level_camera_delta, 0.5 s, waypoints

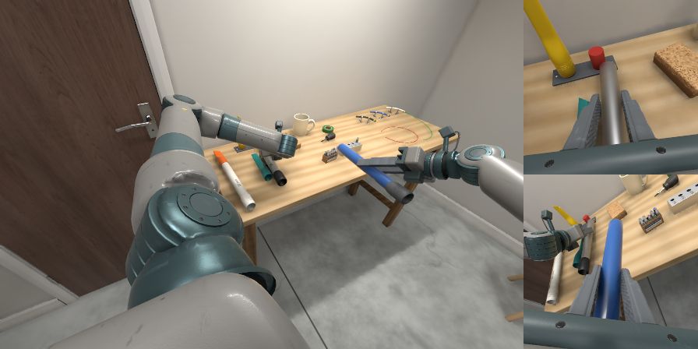R 327 407 522, -54 52 66, 77 63 14, 31. L 19 539 801, -24 59 77, 95 0 30, 34. Camera 1395, 0 65 76, 100 0 0

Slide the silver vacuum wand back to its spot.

R501501501500500500469 L558506477494480499468
